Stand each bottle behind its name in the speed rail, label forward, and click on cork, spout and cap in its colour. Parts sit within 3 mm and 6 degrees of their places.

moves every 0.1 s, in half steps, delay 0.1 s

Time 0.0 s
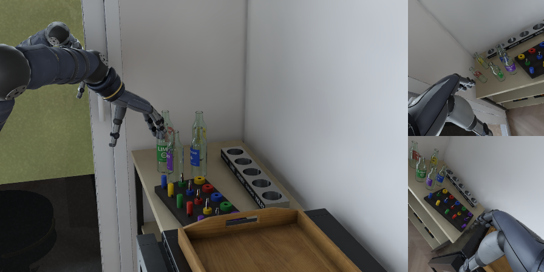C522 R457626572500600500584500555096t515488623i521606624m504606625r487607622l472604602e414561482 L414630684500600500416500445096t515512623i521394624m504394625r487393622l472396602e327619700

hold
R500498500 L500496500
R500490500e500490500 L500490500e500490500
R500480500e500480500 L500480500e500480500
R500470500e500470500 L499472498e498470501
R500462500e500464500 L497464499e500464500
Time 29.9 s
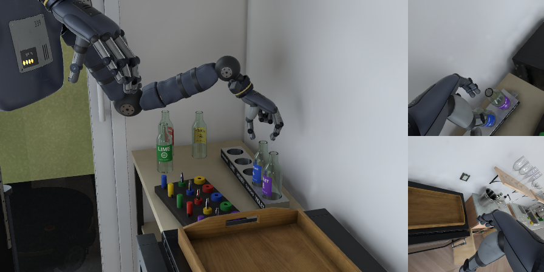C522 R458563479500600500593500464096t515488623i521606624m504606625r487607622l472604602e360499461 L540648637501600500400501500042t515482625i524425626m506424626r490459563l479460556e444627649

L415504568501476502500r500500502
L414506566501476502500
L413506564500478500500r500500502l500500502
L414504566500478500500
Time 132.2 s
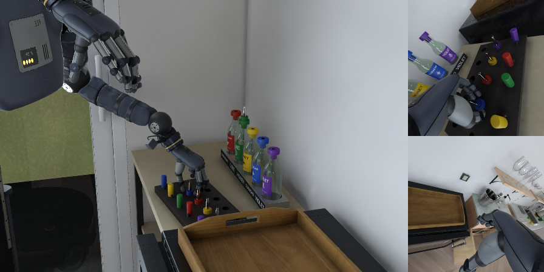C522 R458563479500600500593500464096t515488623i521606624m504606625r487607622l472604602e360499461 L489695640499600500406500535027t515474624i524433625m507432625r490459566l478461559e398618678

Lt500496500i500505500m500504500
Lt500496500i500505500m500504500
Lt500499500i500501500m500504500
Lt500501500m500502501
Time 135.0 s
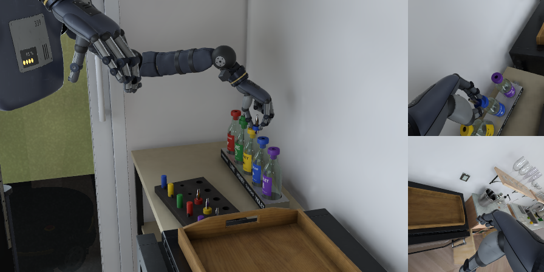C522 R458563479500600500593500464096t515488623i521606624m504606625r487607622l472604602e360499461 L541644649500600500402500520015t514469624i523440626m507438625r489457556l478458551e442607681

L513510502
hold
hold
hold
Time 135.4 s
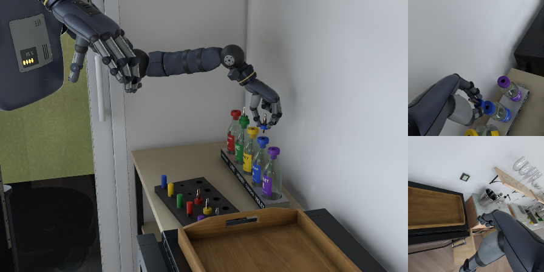C522 R458563479500600500593500464096t515488623i521606624m504606625r487607622l472604602e360499461 L545645650500600500402500519015t514469624i523440626m507438625r489457556l478458551e446607679

L497508499499498498500
L495516497499498496500
L496518499
L498516501
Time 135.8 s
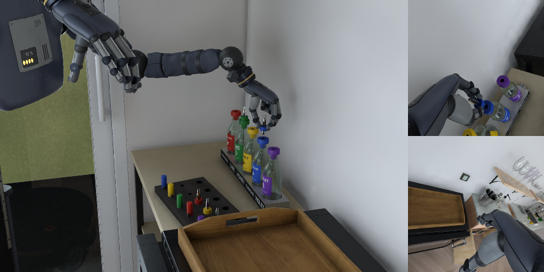C522 R458563479500600500593500464096t515488623i521606624m504606625r487607622l472604602e360499461 L544647650501600499402501518015t514469624i523440626m507438625r489457556l478458551e444608679

L500514500
L499512498
L500510500
L500508500
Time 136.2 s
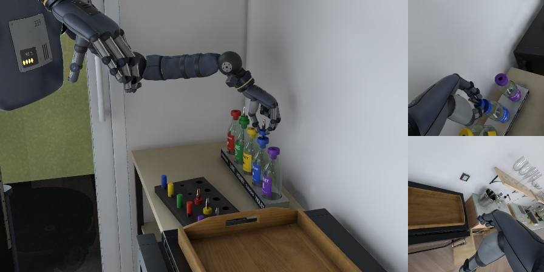C522 R458563479500600500593500464096t515488623i521606624m504606625r487607622l472604602e360499461 L544650650502600499402502518015t514469624i523440626m507438625r489457556l478458551e444609679

hold
L498504501
hold
hold
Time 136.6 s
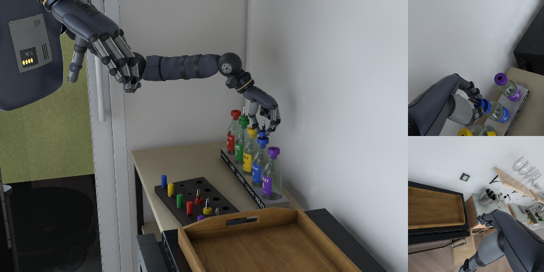C522 R457563479500600500593500464096t515488623i521606624m504606625r487607622l472604602e360499461 L544650650502600499402502518015t514468624i523440626m507438625r489457556l478458551e444609678

L498516501
L498526501501500502500
L496532501
L499532503501502504500
L497540503
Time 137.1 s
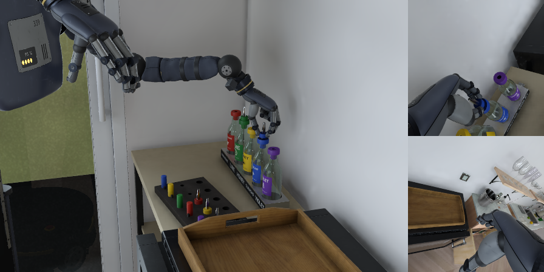C522 R457563479500600500593500464096t515488623i521606624m504606625r487607622l472604602e360498461 L544652650502600499402502518015t514468624i523440626m507438625r489457556l478458551e443610678

L495546504500500506500
hold
hold
L497536503
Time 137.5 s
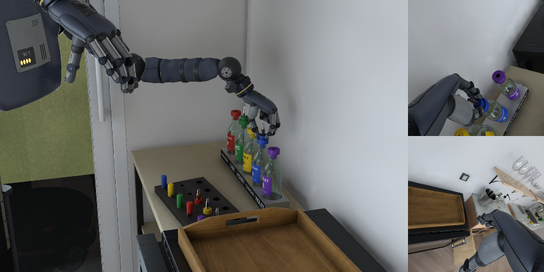C522 R456563479500600500593500464096t515488623i521606624m504606625r487607622l472604602e360498461 L544653650502600499402502519015t514469624i523440625m507438625r489457556l478458551e444610677

hold
L497534503
L499526503501500504500
L499514503
L501508502501500502500
L503504501t503477492i498512496m499510496
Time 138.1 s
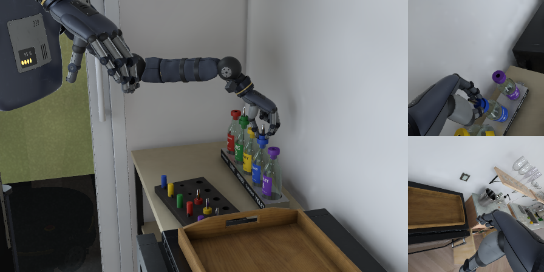C522 R457563479500600500593500464096t515488623i521606624m504606625r487607622l472604602e360499461 L544653650502600499402502519015t514469624i523440625m507438625r489457556l478458551e443610678

L500502500t501492498i499504499m500504499
L500500500501500504500t500501500i500499500m500499500
Lt500502500i500498500m500498500
L500498500t500499500i500500499m500499500
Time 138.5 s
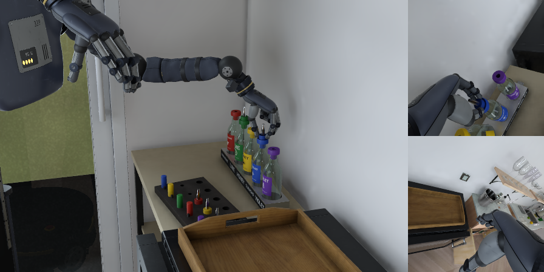C522 R457563479500600500593500464096t515488623i521606624m504606625r487607622l472604602e360499461 L544653650500600500402500519018t514471624i524439626m506437625r489457556l478458551e444610678

L500482500t500500499i500499500m500499500
L501462502t500505500i500493500m500494500r500500501l500500501
L500438500t501510500i500488500m500489500r500501502l500501504
L496430495t501508500i500490500m500492500r500502506l500501503
